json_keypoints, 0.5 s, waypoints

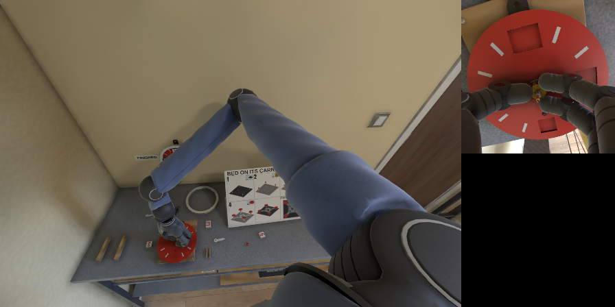R 556 -1 36, 0 0 -100, -69 -73 0, 7, tips 0 -18 158, 15 10 160, -15 12 161. Base. Camera 132 -45 844, 67 -38 -63, -49 -87 0
{"arm": {"points": [556.6, -0.9, 156.0, 565.4, 8.7, 35.9, 546.9, -10.8, 36.0], "thumb": [0.0, -18.2, 158.4], "index": [15.2, 9.8, 160.3], "middle": [-15.2, 12.4, 160.8]}, "base": [0.0, 0.0, 0.000]}

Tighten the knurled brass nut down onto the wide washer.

{"arm": {"points": [558.0, -3.0, 155.3, 567.5, -4.3, 35.2, 547.8, -0.7, 35.3], "thumb": [0.0, -6.5, 152.0], "index": [15.2, 1.0, 154.8], "middle": [-15.2, -1.7, 152.7]}, "base": [0.0, 0.0, 0.001]}
